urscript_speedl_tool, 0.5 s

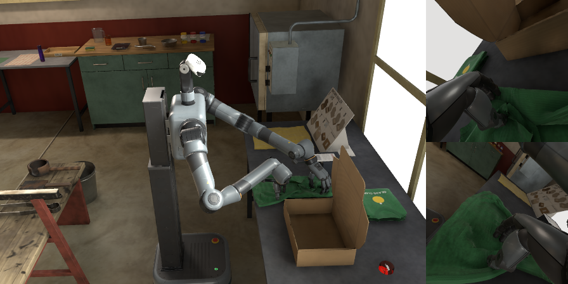R 274 1191 1596, 0 100 3, 16 -3 99, 41, tips 16 18 123, 26 76 125, 6 76 125, -15 76 121. L 478 1187 1622, 0 100 0, -70 0 72, 42, tips 16 -17 123, 26 -75 125, 6 -76 125, -15 -76 121. Base. Camera 1210, -2 48 87, 100 4 0

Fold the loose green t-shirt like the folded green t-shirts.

speedl(in_tool([0.000, -0.001, -0.022, 0.00, 0.00, 0.00]), a=5) # right
rq_move(139) # right
set_thumb([0.000, 0.000, 0.000]) # right
set_index([0.000, 0.000, 0.000]) # right
set_middle([0.000, 0.000, 0.000]) # right
set_ring([0.000, 0.000, 0.000]) # right
speedl(in_tool([0.002, 0.002, -0.023, 0.00, 0.00, 0.00]), a=5) # left
rq_move(150) # left
set_thumb([0.003, 0.000, 0.002]) # left
set_index([0.000, 0.000, 0.000]) # left
set_middle([0.000, 0.000, 0.000]) # left
set_ring([0.000, 0.000, 0.000]) # left
set_base([0.000, 0.000, 0.000])
